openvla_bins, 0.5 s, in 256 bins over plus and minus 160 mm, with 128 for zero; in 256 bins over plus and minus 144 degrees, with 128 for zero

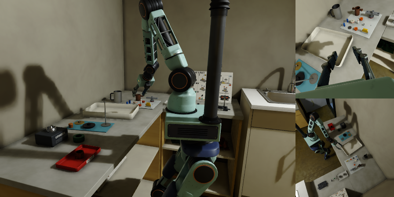R -61 -34 1432, -31 55 78, 90 -10 43, 62. Camera 494, 1 -97 -24

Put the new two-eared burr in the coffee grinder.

193 131 199 128 135 130 115
